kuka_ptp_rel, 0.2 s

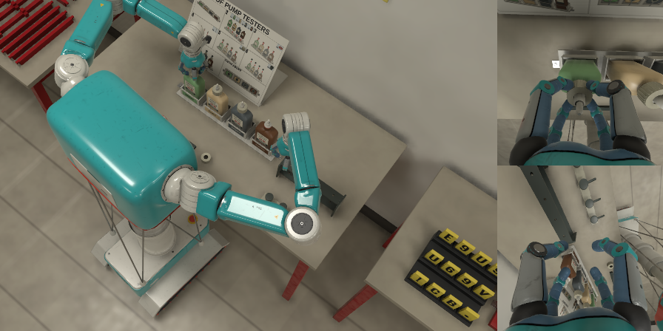R joints 64 89 -46 124 104 -96 -67, 356 -357 281, 1 1 -100, -49 87 0, 50, tips 0 -32 123, 32 0 123, 0 32 123, -32 0 123. L joints 84 48 -81 107 -90 81 37, 424 150 160, 0 1 -100, 78 -62 -1, 30, tips 0 21 123, 22 0 123, 0 -22 122, -21 0 123. Torso joints 475. Base. Camera -311 -728 1796, 33 26 -91, 69 -72 4

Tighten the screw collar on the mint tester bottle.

R: PTP_REL {A1 0.03, A2 -0.01, A3 0.01, A4 0.03, A5 0.02, A6 -0.02, A7 0.05}
R: GRIP(50.4)
L: PTP_REL {A1 0.16, A2 0.06, A3 -0.23, A4 0.14, A5 0.10, A6 -0.14, A7 -23.26}
L: GRIP(15.0)
